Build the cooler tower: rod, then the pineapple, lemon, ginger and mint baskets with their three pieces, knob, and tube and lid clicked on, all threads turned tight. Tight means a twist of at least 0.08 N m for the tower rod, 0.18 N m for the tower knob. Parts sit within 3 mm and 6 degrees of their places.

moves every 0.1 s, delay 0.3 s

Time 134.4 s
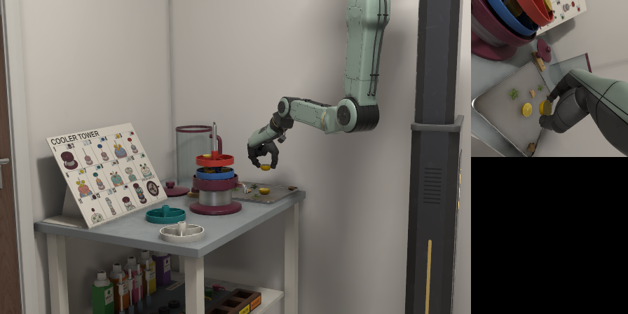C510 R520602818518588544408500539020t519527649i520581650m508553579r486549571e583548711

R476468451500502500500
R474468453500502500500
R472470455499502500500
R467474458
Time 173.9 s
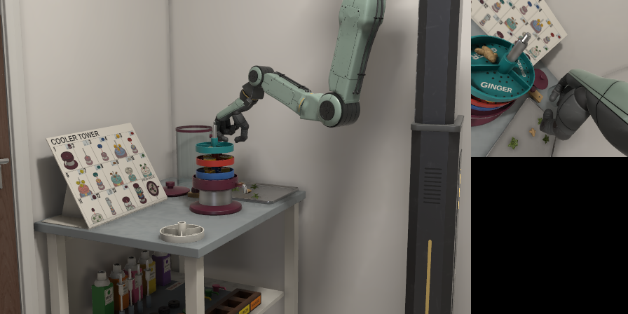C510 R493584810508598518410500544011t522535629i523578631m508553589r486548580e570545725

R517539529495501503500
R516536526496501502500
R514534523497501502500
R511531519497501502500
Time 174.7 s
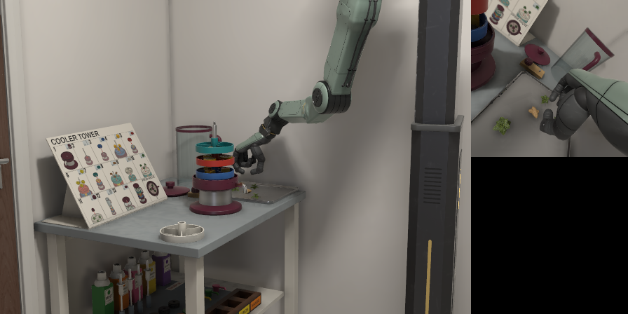C510 R507617835500600500412500548011t522535629i523578631m508553589r486548580e568538748

hold
hold
hold
R495510492t500498500i500502500
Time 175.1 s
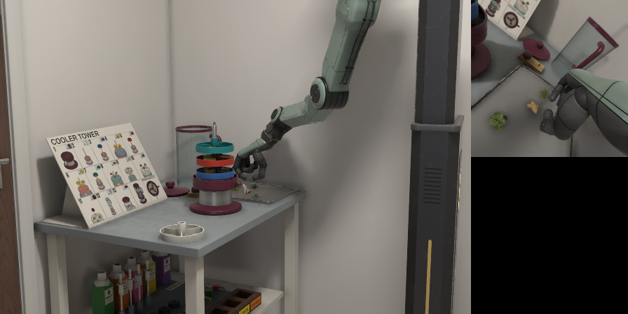C510 R508622837500600500412500548011t522535629i523578631m508553589r486548580e567536752

R491520484t500496500i499504500
R494524486
R498521495
R499512499
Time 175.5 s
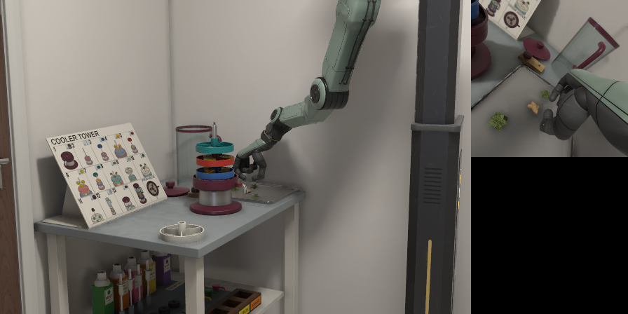C510 R507623836500600500412500548012t522534629i523578631m508553589r486548580e567536751

R500504500
hold
hold
hold
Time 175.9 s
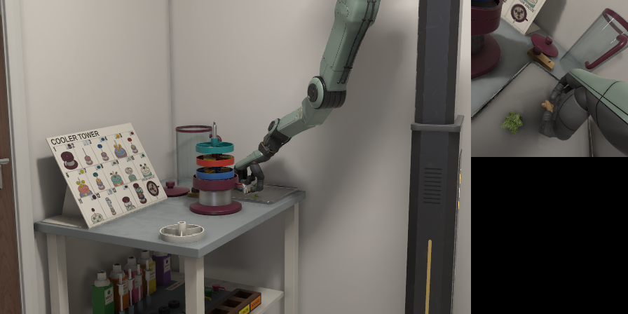C510 R506632832500600500412500548017t522531629i523582631m508553589r486548580e565535752

hold
Rt500503500i500496500
Rt500505500i501494500
hold
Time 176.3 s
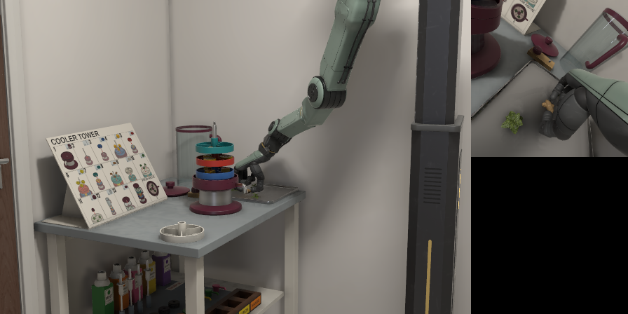C510 R506632832500600500412500548017t522531629i523582631m508553589r486548580e565535752

Ri501494500
Ri500495500
Rt500501500i500494500
Rt500502500i501494500
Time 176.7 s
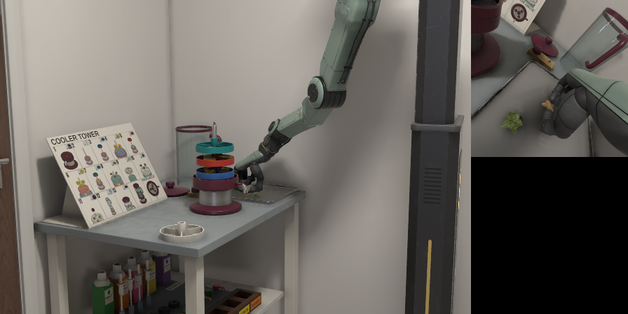C510 R506632832500600500412500548011t522535629i523577631m508553589r486548580e565535752

Rt500499500i500499499
Rt501502499i501498498m500500498r500500498
Ri500499498m500499496r500500496
Rt500504499i500497499
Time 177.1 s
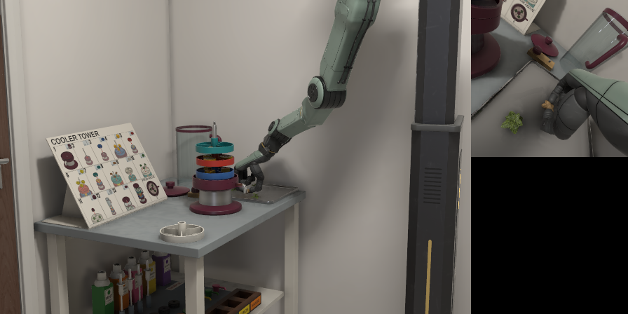C510 R506632832500600500412500548007t522536629i524571632m508553589r486548580e565535752

Rt500503499m500500496r500500496
R500495500m500500497r500501497
R500487500m500500497
R497480497500498500500
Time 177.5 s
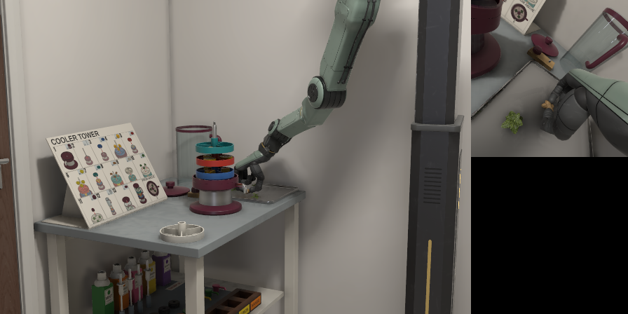C510 R506632832500600500412500548006t522536629i524571631m508552586r487548576e565535752

R493474492500495500500m500501498r500501499
R487466485500489500500
R481458478499483500500
R477452474499479501500
